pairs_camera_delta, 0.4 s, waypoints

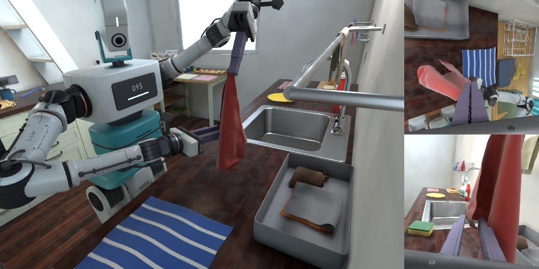R 62 -13 791, 80 -23 55, 60 32 -74, 28. L 90 -184 672, -23 97 -5, -36 -13 -92, 2. Base. Camera 1444, -6 -90 -44

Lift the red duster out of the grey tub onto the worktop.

R: position x=+3 y=-2 z=+4 rotation rx=+0.0 ry=+0.1 rz=+0.0 | L: position x=+0 y=+0 z=+0 rotation rx=+0.0 ry=+0.1 rz=+0.0 grip=-2 | base forward=+0 left=+0 turn_left=+0.0
